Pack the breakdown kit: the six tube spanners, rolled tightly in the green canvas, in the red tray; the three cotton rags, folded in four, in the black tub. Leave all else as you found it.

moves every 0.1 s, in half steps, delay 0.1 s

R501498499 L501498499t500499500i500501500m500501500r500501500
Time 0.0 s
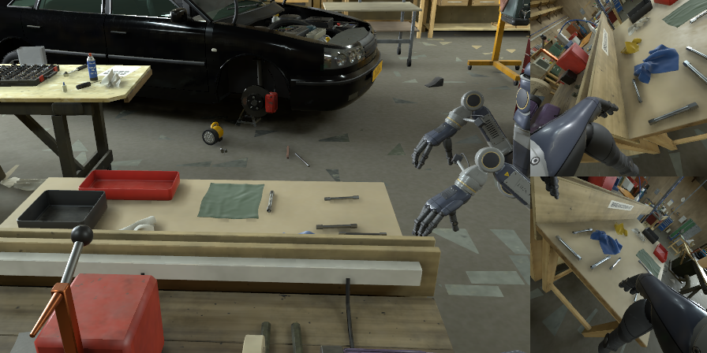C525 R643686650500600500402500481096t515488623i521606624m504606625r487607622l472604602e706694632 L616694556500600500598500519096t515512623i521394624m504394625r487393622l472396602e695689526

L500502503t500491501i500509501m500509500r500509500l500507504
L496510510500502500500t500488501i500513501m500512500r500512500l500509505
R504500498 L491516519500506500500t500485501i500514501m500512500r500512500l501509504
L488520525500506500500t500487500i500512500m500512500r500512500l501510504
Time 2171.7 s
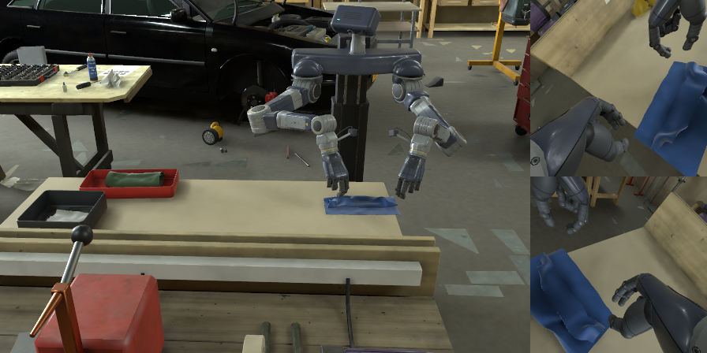C525 R564714661502598520532519407023t515528624i524566626m506566625r490540566l479539560e495670726 L621714655502598521551481584022t515472624i524435625m506434625r490460566l479461560e680693718

R508486527489502500500 L508484515487506502500
R508486527489502500500 L506486517489506503500
R508486527490502502500 L508486518490508502500
R507486525490502502500 L509486517490508502500
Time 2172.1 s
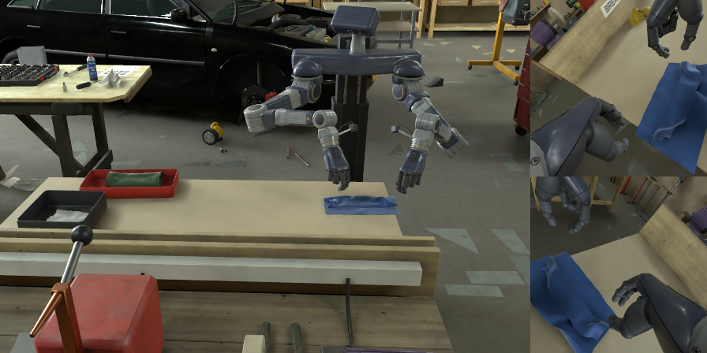C525 R566711666501599512530511405023t515528624i524566626m506566625r490540566l479539560e492669729 L622711658502599512556489582022t515472624i524435625m506434625r490460566l479461560e683695722

R507486525489502500500 L508486515490506502500
R507486525489500500500 L508486515490506502500
R507486522490500502500 L508486515490508502500
R506488520492502500500 L508488515490506502500
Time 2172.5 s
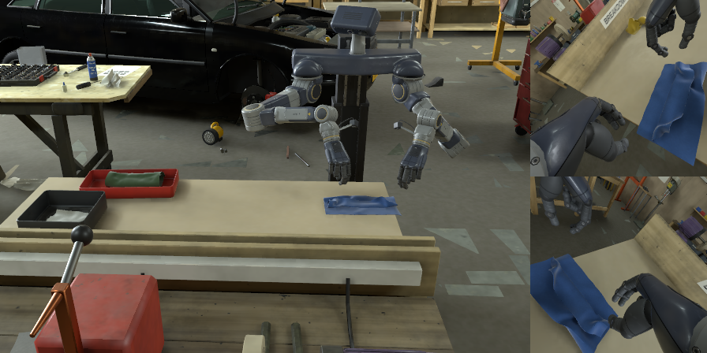C525 R567708671500600504530503405023t515528624i524566626m506566625r490540566l479539560e490669731 L624708661501600504560497580022t515472624i524435625m506434625r490460566l479461560e686697725

R506492517494502500500e493494505 L506492511493504502500
R503494514496500502500 L503494508494504500500
L502496504497502500500
hold
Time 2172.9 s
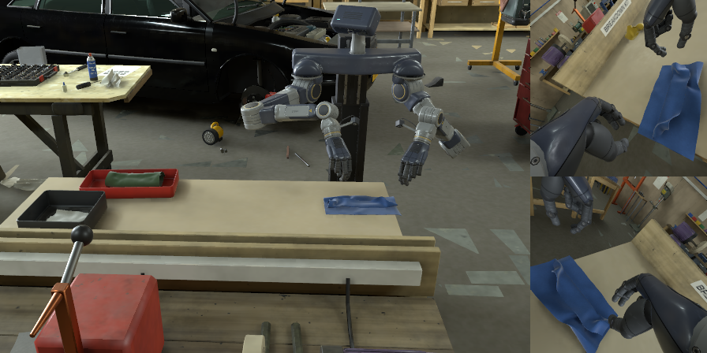C525 R568706673500600500529500404023t515528624i524566626m506566625r490540566l479539560e489668731 L625707662500600499562500578022t515472624i524435625m506434625r490460566l479461560e687699727

hold
hold
hold
R499502507494500497500t500498500i500502500m500501500 L496502510497500503500t500502500i500498500m500498500
R498506511490500496500 L492506517492500506500
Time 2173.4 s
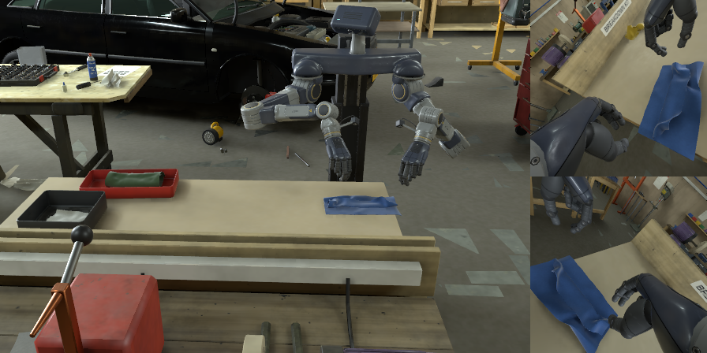C525 R568707673500600500529500404023t515528624i524566626m506566625r490540566l479539560e489669732 L625707662500600499562501578022t515472624i524435625m506434625r490460566l479461560e687699728

R498508517487500496500m500501500 L488508525486498509500
R496510519483498495500 L487508529485498511500e502536542
R495512520481498494500 L487510529485498511500e500538547
R495510520483500495500 L487512529485498513500
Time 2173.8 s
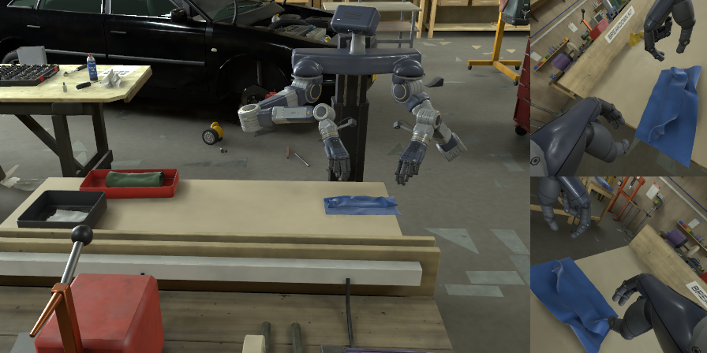C525 R567709676504599488530488405026t515526624i524568626m506567625r490540566l479539560e485675739 L622709667493599490561513578026t514473624i524433625m506432625r490460566l479461560e687707737

R497510521483500495500 L486512527485498513500
R498512520483498495500 L486512527485498511500
R495512520483498495500 L486510530485498511500
R495512520481498494500 L486512530483498512500
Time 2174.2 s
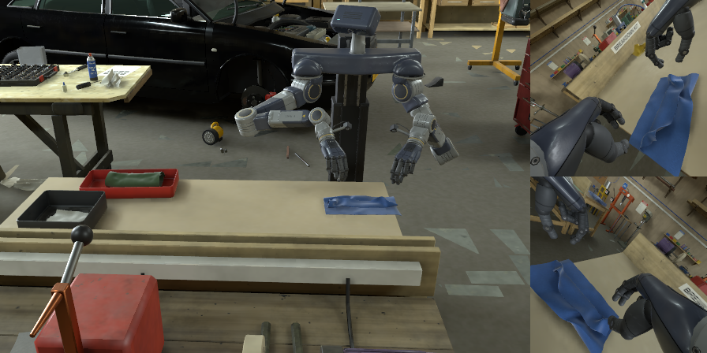C525 R567711679508597476529474408026t515526624i524568626m506567625r490540566l479539560e482682748 L618711672484596478558527577026t514474624i524433625m506432625r490460566l479461560e683718750

R497512521481498494500 L487512529485498513500
R498512520483500495500 L487512529485498513500
R496514519483500495500e496536554 L487514526483498512500
R496514516481498494500 L487516523485498511500
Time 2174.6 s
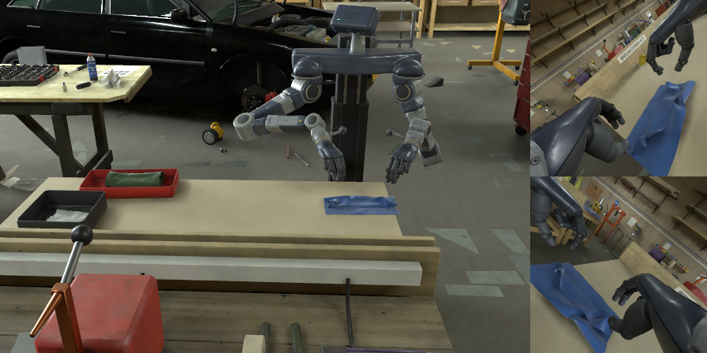C525 R566714683512592463529461413026t515526624i524568626m506567625r490540566l479539560e481691760 L615714678475591466553542574026t514474624i524433625m506432625r490460566l479461560e671728768

R498514511483498492500 L489514517486498509500
R499514510484500494500 L493512510486496509500
R499514507484500494500 L496512504486496509500
R499516507481498494500 L495516506485496511500
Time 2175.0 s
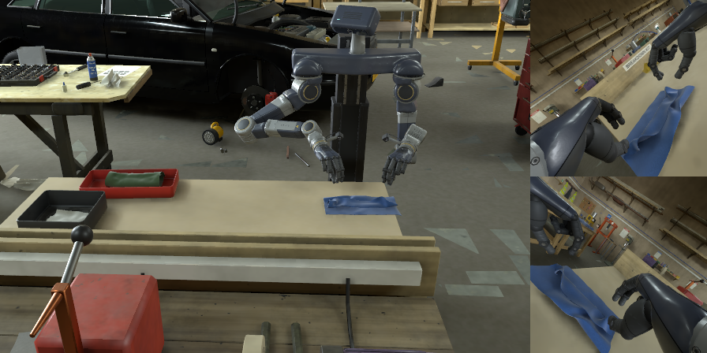C525 R566717685517586451527448419026t515526624i524568626m506567625r490540566l479539560e483700773 L613716680470584456548554570026t514474624i524433625m506432625r490460566l479461560e641731784

R499520507481498494500 L493522507483494509500
R500520508480498492500 L492524509483494509500
R500518506479498494500 L495522509482496511500
R502518504479498494500e550536573 L496522507482496511500
